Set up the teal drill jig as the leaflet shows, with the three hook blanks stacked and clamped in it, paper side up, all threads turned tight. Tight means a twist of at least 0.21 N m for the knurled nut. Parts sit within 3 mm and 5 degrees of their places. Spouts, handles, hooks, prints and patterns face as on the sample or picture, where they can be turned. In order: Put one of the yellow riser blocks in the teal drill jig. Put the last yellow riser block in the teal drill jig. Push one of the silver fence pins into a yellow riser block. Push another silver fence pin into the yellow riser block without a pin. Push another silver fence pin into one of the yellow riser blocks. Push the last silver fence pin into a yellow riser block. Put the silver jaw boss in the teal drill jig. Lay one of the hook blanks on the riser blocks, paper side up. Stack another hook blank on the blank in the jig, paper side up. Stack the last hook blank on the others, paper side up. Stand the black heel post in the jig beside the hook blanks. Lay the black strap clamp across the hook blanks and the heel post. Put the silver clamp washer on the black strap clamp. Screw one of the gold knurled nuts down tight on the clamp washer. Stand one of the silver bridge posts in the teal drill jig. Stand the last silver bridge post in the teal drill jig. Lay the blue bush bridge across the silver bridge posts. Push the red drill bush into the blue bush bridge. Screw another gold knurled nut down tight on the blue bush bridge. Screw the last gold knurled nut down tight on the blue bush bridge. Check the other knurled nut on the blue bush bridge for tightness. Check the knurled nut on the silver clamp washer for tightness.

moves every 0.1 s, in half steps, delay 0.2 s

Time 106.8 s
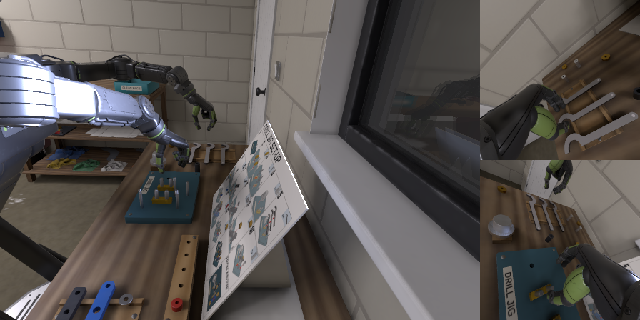C525 R448595442500600500567500574056t515509624i524580625m507580625r490540566l479539559e416524351 L464588517500600500400500495026t515474624i524433626m506432626r490460566l479461560e370540551

R447492586e504490587
R447496586
R446502584
R449508579e497524579
R458512563e500542561
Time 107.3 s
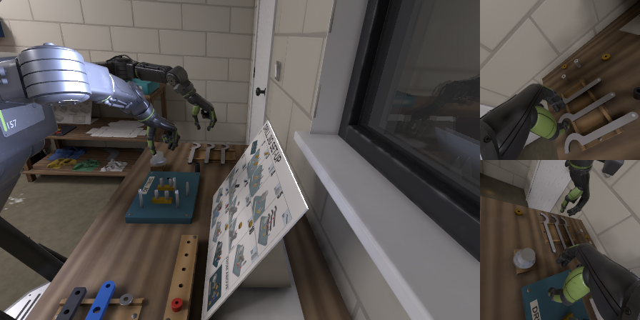C525 R434592465500600500567500574052t515513624i524580625m507580625r490540566l479539559e418521373 L464589517500600500400500495026t515474624i524433626m506432626r490460566l479461560e371540551

R470514542e502550542
R484512520e501538523
R492508507e501528510
R496504501e501518504
R497500499
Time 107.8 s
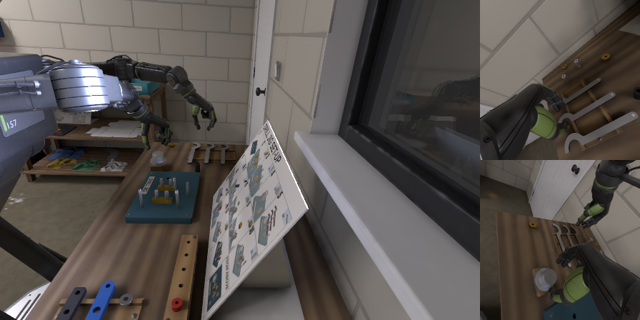C525 R425596480500600500567500574052t515513624i524580625m507580625r490540566l479539559e418531387 L464589517500600500400500495026t515474624i524433626m506432626r490460566l479461560e371540551

hold
hold
hold
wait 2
R499504496e501512502
R497510497e502524499
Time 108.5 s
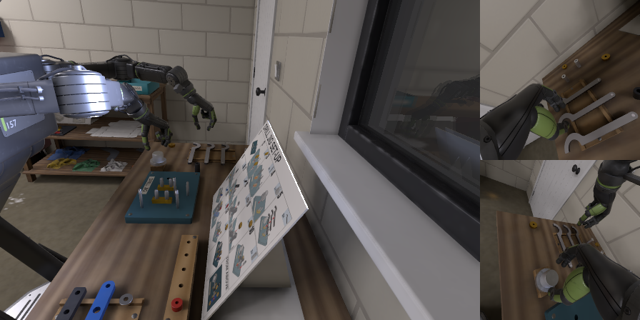C525 R424596481500600500567500574052t515513624i524580625m507580625r490540566l479539559e418532387 L464589517500600500400500495026t515474624i524433626m506432626r490460566l479461560e371540551

R497522497e503544501
R499530498500502500500e502552499 Le503500501
R499532498e500546500
R497526497e499536503
R497516497e498532501
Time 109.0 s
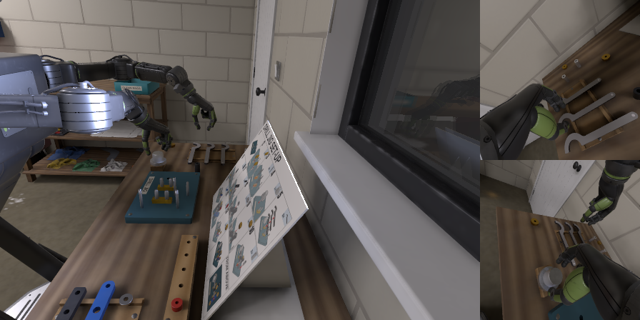C525 R425603480500600500567500574052t515513624i524580625m507580625r490540566l479539559e419542386 L464589517500600500400500495026t515474624i524433626m506432626r490460566l479461560e371540551

R497508499e498524501
R499502498e498516501
Re499510503
hold
hold
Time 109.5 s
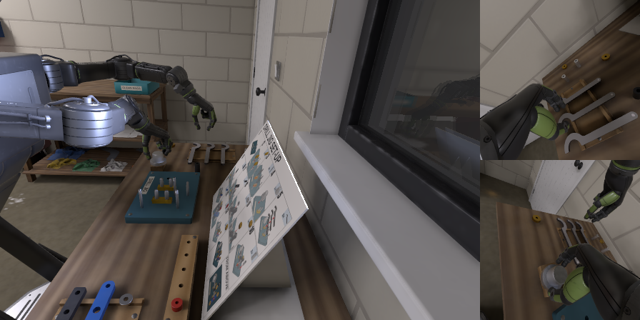C525 R424605480500600500568500574052t515513624i524580625m507580625r490540566l479539559e418547386 L464588517500600500400500495026t515474624i524433626m506432626r490460566l479461560e371540551

hold
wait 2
Rt500505500i500495500m500495500
hold
Ri500495500m500495500
Rt500504500i500495500m500495500
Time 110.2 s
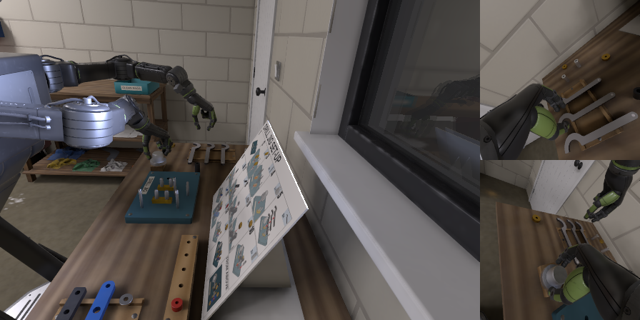C525 R425605480500600500568500574047t515516624i524577625m507578625r490540566l479539559e418548386 L464588517500600500400500495026t515474624i524433626m506432626r490460566l479461560e371540551

Rt500504500i500495500m500495500
Rt500504500i500495500m500498500
Rt500504500i499500500m500501500
Ri499497499m500497499
Rt501513497i499492498m499492497r500500498l500500498
Rt502522494i499487497m499487496r500500497
R497494497t502524493i499487497m499487496r500500497l501500497
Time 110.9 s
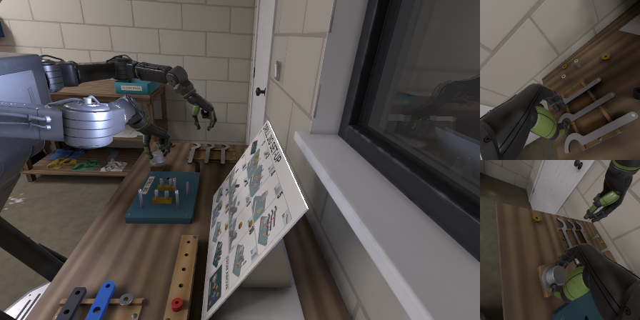C525 R425605480500600500568500574037t515521624i523572625m507573625r490540566l479539559e418548386 L464589517500600500400500495026t515474624i524433626m506432626r490460566l479461560e371540551

R497488497t502524493i499486497m500486496r500500497e500502500
R499480498r500500497l501501498e499508498
R497472499i498487497r500500497l500500498e499506498
R501466491r500500497l500500498e502494493
R509464478500502500500e504490482
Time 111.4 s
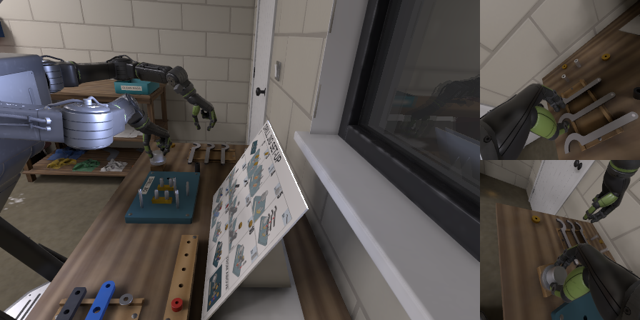C525 R425604480500600500567500574033t515523624i525569625m506571625r490540561l479539556e418548385 L464589517500600500400500495026t515474624i524433626m506432626r490460566l479461560e371540551

R522464459500508500500r500501498l500501498
R536470437500516500500
R543484420500522500500
R547492414500524500500m500487496r500501499l500501499
R544502419500524500500
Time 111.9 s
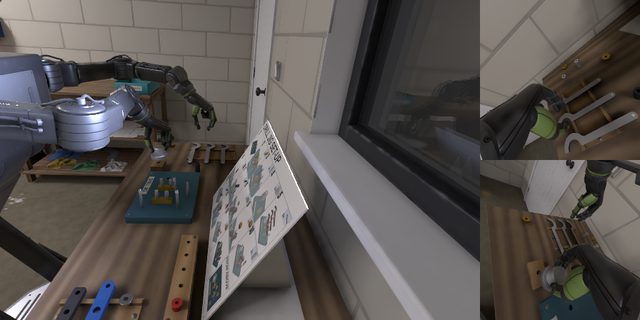C525 R429596472500600500572500569033t515523624i524569625m506571625r490541558l479540552e420546378 L464589517500600500400500495026t515474624i524433626m506432626r490460566l479461560e371540551

R536508433500520500500
R525512449500512500500t501525493r499501499l500501499
R514514468498506501500
R509512482
R504508492
